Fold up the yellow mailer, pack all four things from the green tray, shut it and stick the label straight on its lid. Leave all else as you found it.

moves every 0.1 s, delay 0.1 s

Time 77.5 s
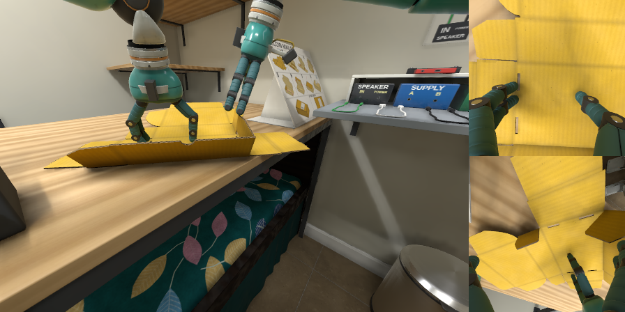C525 R507515355472594516485513402126t500398626i512602629m488601629e586479307 L466535341494597525599502516089t500554646i512448647m488447646e408461286 E493525

R522509496487494511500
R519509497486494511500
R515509498486495511500 Lt500506499
R506509500486497511500
R496509502485498510500
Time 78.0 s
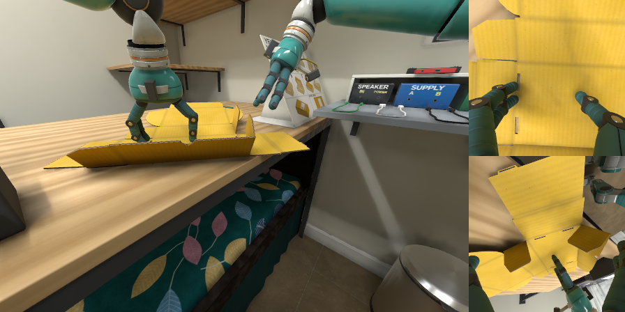C525 R518519351450585486499483401126t500398626i512602629m488601629e593486303 L466535340494597525599502516089t500554646i512448647m488447646e408461286 E493525

R484508505485500509500
R479507506486501508500
R486505504491501505500 Lm500497501
R495503502
Lt500505501
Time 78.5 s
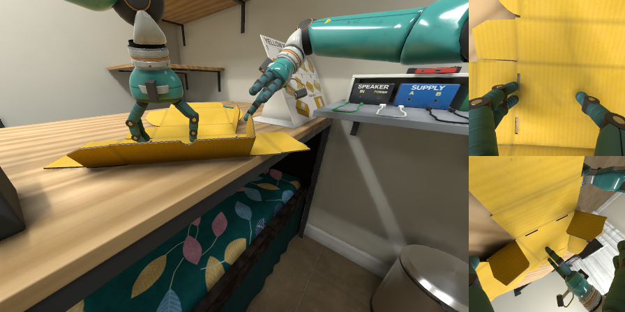C525 R511522352437570466504459409126t500398626i512602629m488601629e582490306 L466535340493597525599503517090t500554645i512448647m488447646e409461286 E493525

hold
R499502503499500500500
R494509510496501501500
R488515515493502503500 Lt500506500
R483512510 Lm500497500
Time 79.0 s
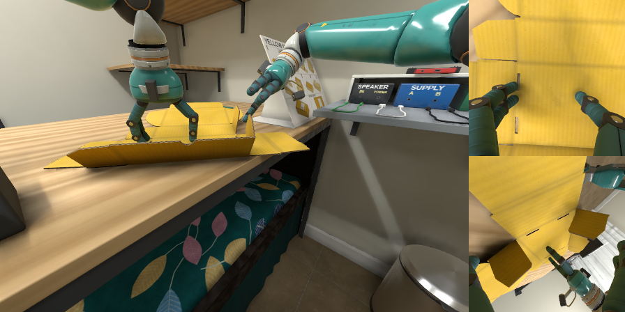C525 R510523354436568464504457410126t500398626i512602629m488601629e578490307 L466535341493597525599503517089t500554646i512448647m488447647e408461286 E493525

R482505502
R483501498
R484500496 Lm500497500
R486499493 Lm500497499
R489498489501499501500
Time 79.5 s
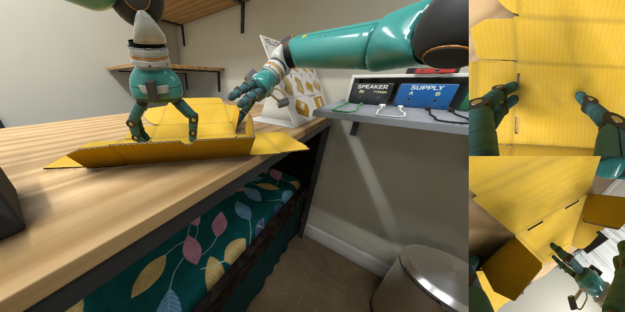C525 R502526355435566463503453412126t500398626i512602629m488601629e569490308 L466535341493597525599503517089t500554646i512448647m488447647e408461286 E493525

R494496487502499501500t500501500
R496494483503498501500 Lt500507500
R497494482504497501500 Lm500498500
R498495481505497502500
R499496480505497502500 Lt500507499
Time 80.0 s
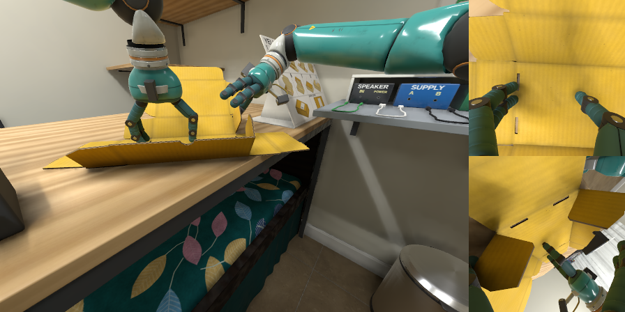C525 R500524348435568467501458409126t500398625i512602629m488601629e579493306 L466535340494597525599502517089t500554646i512448647m488447646e408461286 E493525

R500498480505497501500
R501502481509497500500
R501505482511497499500
R500504488507497500500
hold
